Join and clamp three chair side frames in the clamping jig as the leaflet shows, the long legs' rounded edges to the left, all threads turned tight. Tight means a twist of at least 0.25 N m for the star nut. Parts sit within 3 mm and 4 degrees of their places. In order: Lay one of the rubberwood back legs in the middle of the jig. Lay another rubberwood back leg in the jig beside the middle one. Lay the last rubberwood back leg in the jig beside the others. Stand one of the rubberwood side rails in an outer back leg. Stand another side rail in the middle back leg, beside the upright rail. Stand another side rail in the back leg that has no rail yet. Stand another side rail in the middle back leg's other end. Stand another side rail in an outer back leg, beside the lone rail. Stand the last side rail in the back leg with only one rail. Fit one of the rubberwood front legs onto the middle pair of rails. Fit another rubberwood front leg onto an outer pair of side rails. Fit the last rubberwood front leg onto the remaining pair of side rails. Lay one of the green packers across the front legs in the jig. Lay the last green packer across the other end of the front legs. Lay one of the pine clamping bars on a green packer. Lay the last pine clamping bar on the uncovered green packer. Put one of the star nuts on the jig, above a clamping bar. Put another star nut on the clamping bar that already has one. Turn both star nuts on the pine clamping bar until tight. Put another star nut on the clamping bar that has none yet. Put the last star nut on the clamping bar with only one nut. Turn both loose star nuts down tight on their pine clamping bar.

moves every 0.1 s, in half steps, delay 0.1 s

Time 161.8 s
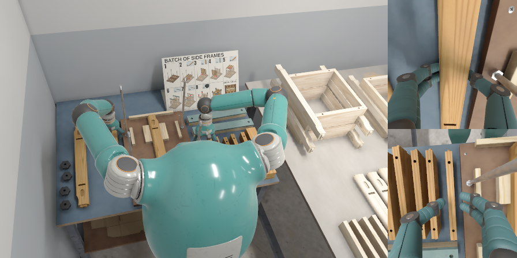C550 R535816485507595470403500476027t500478645i512522647m488522647e600734494 L421838512500600500597500525043t500532645i512472646m488471646e418731455

L500430502e487440493
L498416498e487432491
L486404495e481428482
L476396494498502500500e476428474
L471394490496502502500e476432472
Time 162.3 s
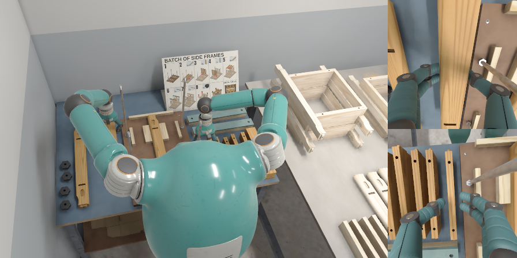C550 R535815485507595470403500476027t500478645i512522647m488522647e600734494 L419819512500600500597500525043t500532645i512472646m488471646e414716452

L473392488e480434470
L477386490498500502500e485434467
L481386490498502502500e490438469
L485390489496502502500e494444471
L489386489496502502500e496444470
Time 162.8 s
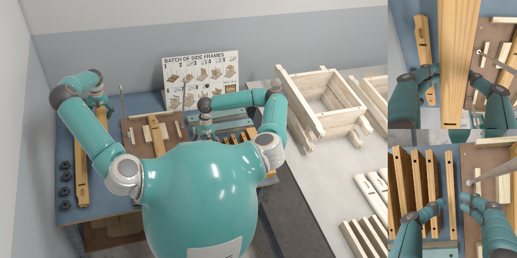C550 R535815485507595470403500476027t500478645i512522647m488522647e600734494 L413790509499600498597502523043t500532645i512472646m488471646e409698444

L497386488e500446472
L507388487498502502500e506448474
L519392488498502504500e512450479
L531400489496500504500e517454483
L545412488496500502500e521458490
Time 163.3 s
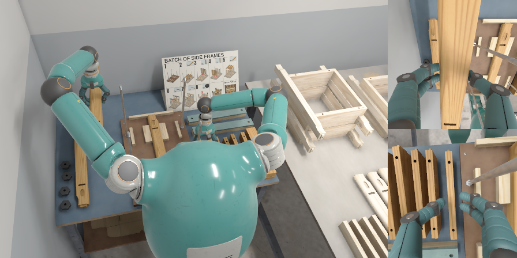C550 R535815485507595470403500476027t500478645i512522647m488522647e600734494 L413760506497600496598504521043t500532645i512471646m488471646e409683436

L559414489498502502500e525458490
L573424488498502502500e531460494
L583434487e536462503
L593450490498500502500e538466503
L597462490e541470509
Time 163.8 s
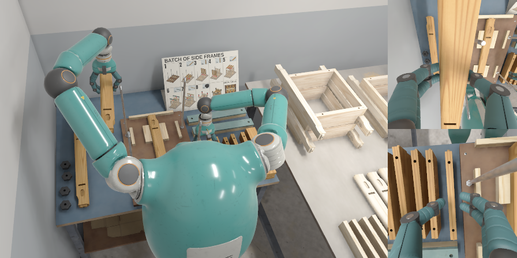C550 R535815485507595470403500476027t500478645i512522647m488522647e600734494 L430739502495600494598506520043t500532645i512472646m488471646e416672433

L597478490e539476509
L589496489e535486515
L577518490e529492514
L563538491500498498500e521500516
L551560490502498496500e513506515
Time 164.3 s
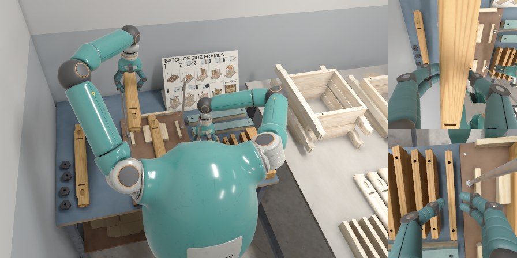C550 R535816485507595470403500476027t500478645i512522647m488522647e600735494 L456738499494600493598507521043t500532645i512472646m488471646e427667437

L541578489
L527598488502498496500
L515606489504498496500
L507608489504498496500e494530524
L501608486504498496500e498532526
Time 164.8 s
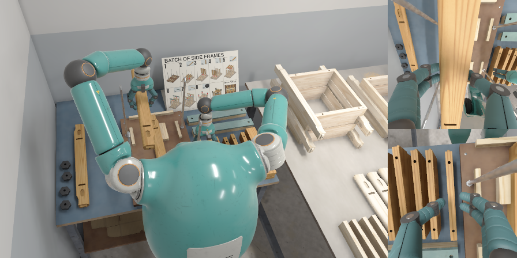C550 R535816485507595470403500476027t500478645i512522647m488522647e600734494 L464759497497600495597504522043t500532645i512472646m488471646e427672442

L497608486e498538528
L495604486502498498500e500542528
L491608485502498496500e500546528
L489612485504498496500
L489610487504498498500
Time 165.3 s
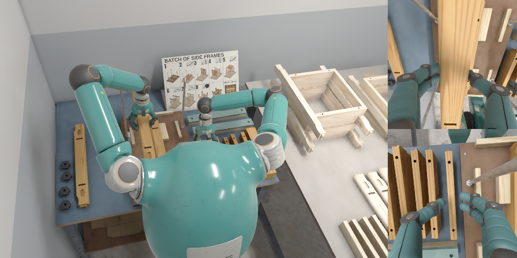C550 R535815485507595470403500476027t500478645i512522647m488522647e601734494 L463789493499600497597502524043t500532645i512472646m488471646e427683450

L491606487502498498500
L491602489502498498500
L491596491502498498500e514560527
L495580494e516552523
L498558498e515540517
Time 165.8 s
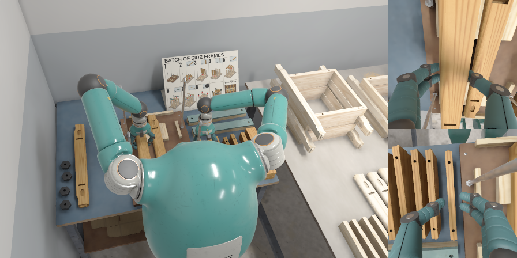C550 R535815485507595470403500476027t500478645i512522647m488522647e600734494 L460819490501600499597500526043t500532645i512472646m488471646e429700458

L500530500
hold
hold
hold
L500502498500500498500
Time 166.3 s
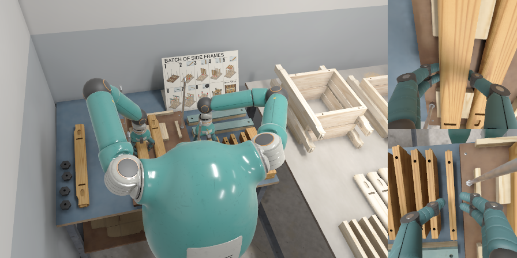C550 R535815485507595470403500476027t500478645i512522647m488522647e601734494 L460827490501600500596499526043t500532645i512472646m488471646e431705461

L502506498
L500508500
L500506500
L500506500
L502506500
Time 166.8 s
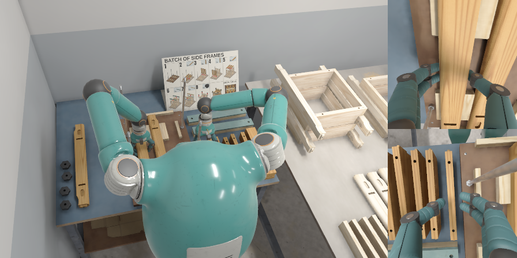C550 R535816485507595470403500476027t500478645i512522647m488522647e600734494 L460829490502600500596498526043t500532645i512472646m488471646e431707461

L500508500
L500506500
hold
L500498500
hold
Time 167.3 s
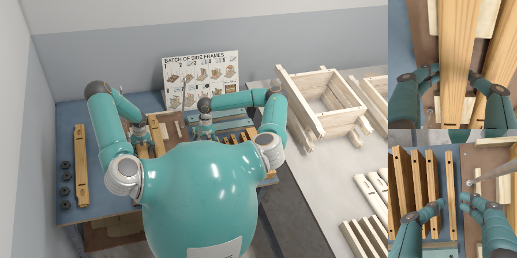C550 R535816485507595470403500476027t500478645i512522647m488522647e600734494 L460831490502600500596498526043t500532645i512472646m488471646e431709461

hold
L500506500
L500514500
L500514500
L500508500t500482495i500515496m500514497
Lt500494499i500505499m500505499
L500500500t500501500i500499500m500499500
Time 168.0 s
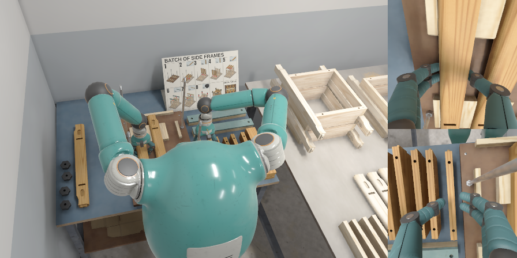C550 R535815485507595470403500476027t500478645i512522647m488522647e600734494 L460833490501600500596499526043t500532645i512472646m488471646e432711462

Lt500502500i500498500m500498500
L500494500t500503500i500496500m500497500
L500468498t500503500i500495500m500496500
L500442500500504500500t500504500i500494500m500495500
L496438502502522502500t500501500i500496500
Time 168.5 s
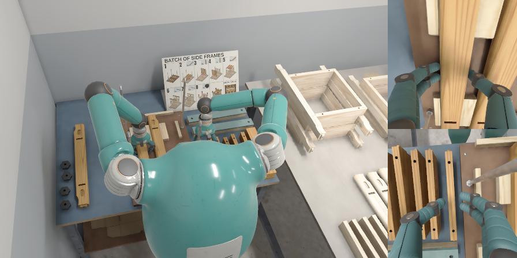C550 R535816485507595470403500476027t500478645i512522647m488522647e600734494 L460830490502600500596499526051t500536646i512468646m488468646e431709461

L494446500503544506500t500501500i500497500m500496500
L490456501505568510500i500498500e464488479
L484464503505588516500e446510473
L476470502504596522500e463504481
L472468504504600524500
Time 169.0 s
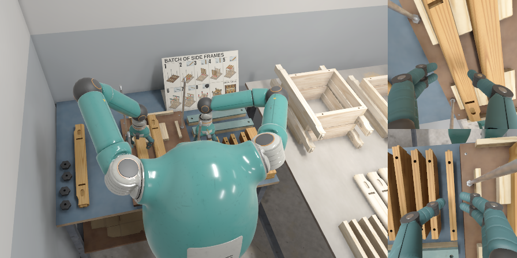C550 R535816485507595470403500476027t500478645i512522647m488522647e601734494 L458817490495600504597506479057t500538646i512464646m488463646e423702456

L466474503498600526500e485486487
L459478505492598525500e481490484
L457490509486600519500e485490487
L457498513483602515500e489492489
L457504513479602512500e485498489
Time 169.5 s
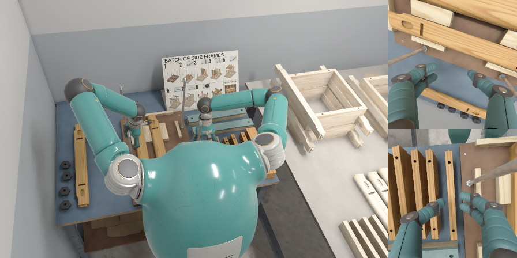C550 R535815485507595470403500476027t500478645i512522647m488522647e600734494 L447811492483598513529517406057t500538646i512463646m488463646e418698451

L455506510479600510500e481502486
L445510506479596506500
L438510499480594504500e450520468
L424510494482588503500e439526457
L411512487484580499500e432532444
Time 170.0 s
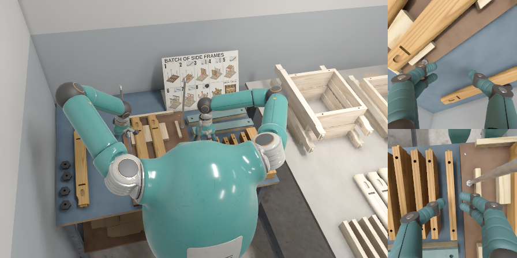C550 R535816485507595470403500476027t500478645i512522647m488522647e601735494 L432813493486599509443500418057t500538646i512463646m488463646e408702444

L401510480486570497500e437528437
L396512473488560495500
L394510471489548493500
L394514467491538493500
L404512468493530493500
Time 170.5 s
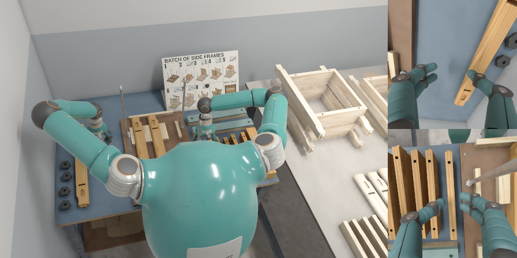C550 R535815485507595470403500476027t500478645i512522647m488522647e600734494 L408816487494600504410496457057t500538646i512463646m488463646e395708431

L420510471494522496500
L443516481496514498500e489514485
L469530489498506498500e498518502
L486530495
hold
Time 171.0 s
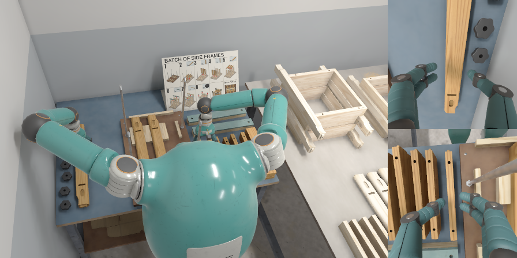C550 R535816485507595470403500476027t500478645i512522647m488522647e601734494 L390821481499600500404499474057t500538646i512463646m488463646e390713424

L500504500
hold
hold
L498520500498502500500
L498542498498502498500
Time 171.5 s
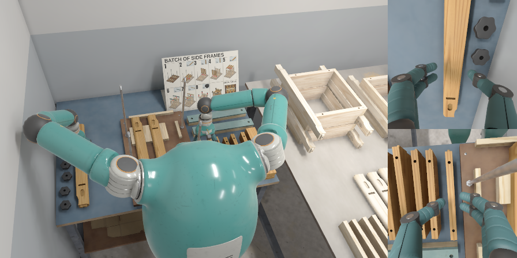C550 R535815485507595470403500476027t500478645i512522647m488522647e600734494 L389823481499600500404499473057t500538646i512463646m488463646e390715424

L498550498
L500546500
L500542502
L500538500t500496500i500504500m500504500
L500522500t500495500i500505500m500505500
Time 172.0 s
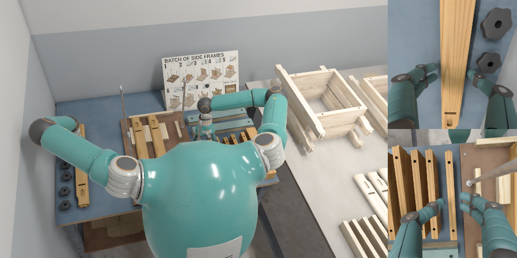C550 R535816485507595470403500476027t500478645i512522647m488522647e600734494 L389835481500600500403500474057t500538646i512463646m488463646e392725428

L500510500t500495500
Lt500495500i500505500m500505500
L500502500t500495500i500505500m500505500
Lt500499500i500505500m500505500
Lt500494499i500503500m500503500
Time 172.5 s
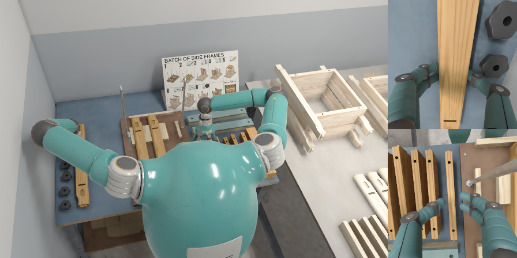C550 R535815485507595470403500476027t500478645i512522647m488522647e600734494 L389838481500600500403500474046t500533646i512469647m488469647e392726428

Lt500485496i500509498m500509498
Lt500476492i500516496m500516496
L500498500t500475491i500518495m500518495
L502478500t500475492i500519495m500519495e498480498
L502456500e495462492
L500434502e491452483
Re496494500 L500422502e492452479
L507418517500492500500e499454488
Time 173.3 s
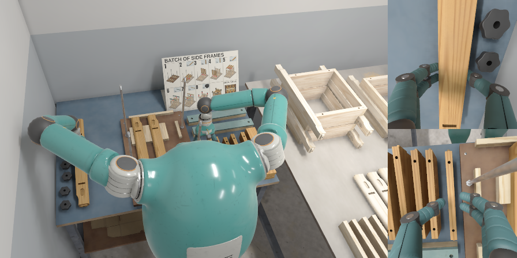C550 R535816485507595470403500476027t500478645i512522647m488522647e601735494 L389830481500600500403500474043t500530645i512470647m488470646e391719427

L515418533500484500500e508460505
L524420546498476502500e514464519
L527410556500470502500e518462524
L531406557500466502500e522462526
L532406555500464502500e528460528
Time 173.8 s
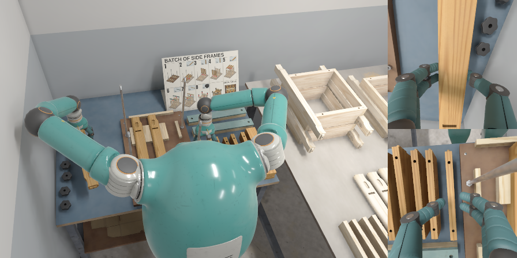C550 R535816485507595470403500476027t500478645i512522647m488522647e600734494 L394805492499600500410499456043t500530645i512470647m488470646e394706429

L534406551500462502500e530460529
L536406547500462502500e530460527
L539404541500460502500e530458523
L541402535500456502500e530458521
L542398526500454502500e531454513
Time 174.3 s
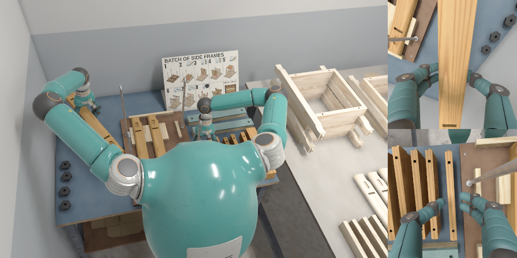C550 R535816485507595470403500476027t500478645i512522647m488522647e600734494 L403780504497600499432497426043t500530645i512470647m488470646e402695435

L547400516500452502500e530452506
L548398504502448502500e526446496
L551404492502446502500e523446490
L552402480502444502500e522442480
L555406470502444502500e520444474
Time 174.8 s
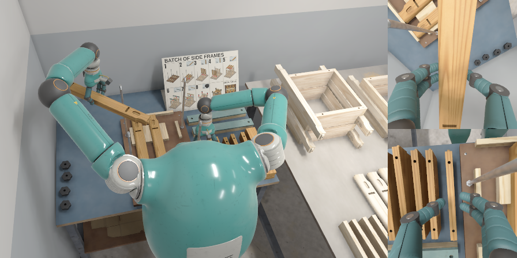C550 R535816485507595470403500476027t500478645i512522647m488522647e600734494 L416753506495600499474498404043t500530645i512470647m488470646e409680433

L555410462502444502500e519446469
L556416456502444500500e517448465
L558420451502444500500e517448459
L560420449502442502500e521450462
L566422449502440502500e519458465
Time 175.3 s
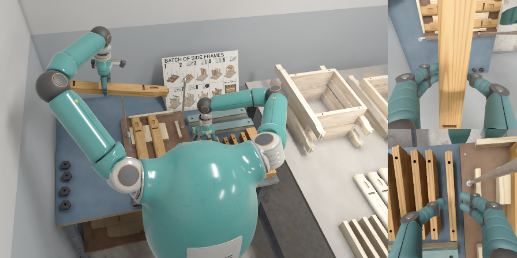C550 R535816485507595470403500476027t500478645i512522647m488522647e600733494 L432731495495600498526500403043t500530645i512470647m488470646e414666423

L570430452502440500500e514472473
L572442460504442500500
L571454472504444500500e521478492
L570476484502450500500
L569500494502454498500
